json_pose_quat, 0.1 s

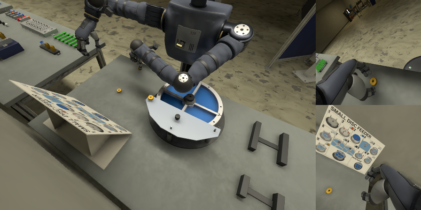R 439 -351 242, 0 0 -100, 98 -20 0, 36, tips 15 21 124, 24 72 125, 6 72 125, -10 40 66, -22 39 60. L 196 -267 40, 0 0 -100, 70 71 0, 36, tips 15 -21 124, 24 -73 125, 6 -73 125, -10 -40 66, -22 -39 59. Base. Camera 815 230 641, -52 -30 -80, -51 86 1
{"right": {"position": [0.439, -0.351, 0.242], "rotation": [0.002, -0.774, -0.634, -0.001], "gripper": 0.036, "thumb": [0.015, 0.021, 0.124], "index": [0.024, 0.072, 0.125], "middle": [0.006, 0.072, 0.125], "ring": [-0.010, 0.040, 0.066], "little": [-0.022, 0.039, 0.060]}, "left": {"position": [0.196, -0.267, 0.040], "rotation": [0.000, 0.379, 0.925, -0.001], "gripper": 0.036, "thumb": [0.015, -0.021, 0.124], "index": [0.024, -0.073, 0.125], "middle": [0.006, -0.073, 0.125], "ring": [-0.010, -0.040, 0.066], "little": [-0.022, -0.039, 0.059]}, "base": [0.000, 0.000, 0.000]}

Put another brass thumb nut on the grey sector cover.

{"right": {"ring": [-0.010, 0.040, 0.065], "little": [-0.021, 0.039, 0.060]}, "left": {"position": [0.197, -0.267, 0.024], "rotation": [0.000, 0.378, 0.926, -0.001], "index": [0.024, -0.072, 0.125], "ring": [-0.010, -0.041, 0.066], "little": [-0.022, -0.040, 0.059]}}
